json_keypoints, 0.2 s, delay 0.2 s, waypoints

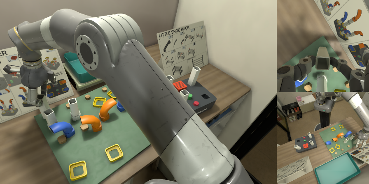R 436 641 138, -2 14 -99, 98 18 0, 27, tips 0 -27 175, 30 98 175, 0 24 177, -30 100 175. Camera -29 191 706, 73 6 -69, 16 -98 8
{"arm": {"points": [439.1, 624.0, 256.6, 413.3, 636.4, 137.7, 459.5, 644.8, 137.8], "thumb": [0.0, -26.7, 175.0], "index": [30.3, 98.2, 174.9], "middle": [0.0, 23.6, 177.4], "ring": [-30.3, 99.7, 174.5]}}

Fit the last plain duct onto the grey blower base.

{"arm": {"points": [439.0, 623.9, 260.3, 420.4, 637.6, 141.4, 452.3, 643.4, 141.5], "thumb": [0.0, -13.1, 170.1], "index": [30.3, 94.2, 175.9], "middle": [0.0, 1.2, 168.3], "ring": [-30.3, 97.7, 175.5]}}
